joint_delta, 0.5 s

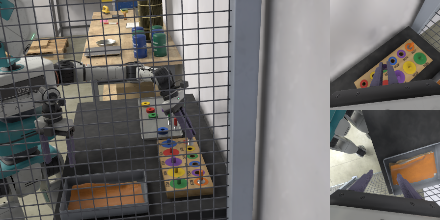R joints 100 18 -89 97 100 -93 -38, 420 -25 989, 0 0 -100, 88 47 0, 90. L joints 79 57 -65 82 62 -85 44, 620 444 991, 43 18 -89, 39 -92 0, 14. Torso joints 351. Base. Camera 1691 -634 1756, -69 61 -40, 68 73 -5

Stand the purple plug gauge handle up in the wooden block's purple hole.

R500500500500501500500500 L537348472295500566375486
